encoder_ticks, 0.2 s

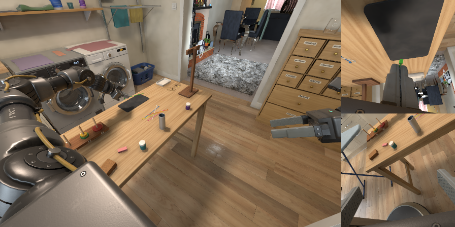R joints 91 30 -70 96 -57 35 -83, 508 -13 279, -23 83 -52, 91 0 -40, 110. L joints 51 88 -59 79 -38 9 61, 530 710 87, 70 -3 -71, 29 92 25, 0. Torso joints 648. Camera 118 52 554, 61 47 -64, 61 -79 0
3083,2394,1255,3139,1395,2450,1107,110,2631,3053,1379,2947,1611,2145,2740,0,648

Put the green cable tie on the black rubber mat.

3083,2393,1255,3138,1395,2451,1107,110,2600,3031,1369,2901,1651,2153,2908,0,648
